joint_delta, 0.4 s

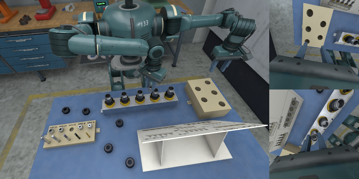R joints 111 6 -100 101 -71 80 -43, 351 54 208, 0 -1 -100, -71 -70 1, 23. L joints 102 91 -83 123 100 -105 29, 316 397 237, 0 0 -100, -8 -100 0, 46. Torso joints 422. Base. Camera 760 -64 690, -64 6 -77, 13 99 -3

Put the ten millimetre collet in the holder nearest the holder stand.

R499329529337515522516489 B500500500
